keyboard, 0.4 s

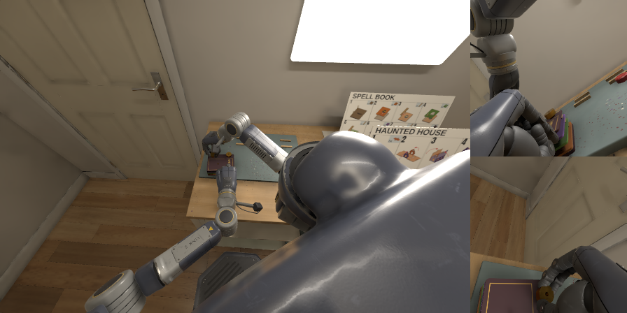R -100 557 451, 0 100 0, -88 0 48, 10, tips 15 34 123, 24 59 125, 6 60 124, -9 40 59, -21 40 54. L -16 575 366, -2 73 68, 2 68 -73, 0, tips 21 -44 80, 18 -47 124, 6 -43 74, -10 -40 66, -22 -39 60. Base. Head -41 52. Camera 627, 0 79 62, 100 0 0

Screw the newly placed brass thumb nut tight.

R> a1 r1 s1 e43 x2 thumb -1 -7 3 index 0 5 2 middle 1 6 3 ring -1 3 -1 little 0 1 -1
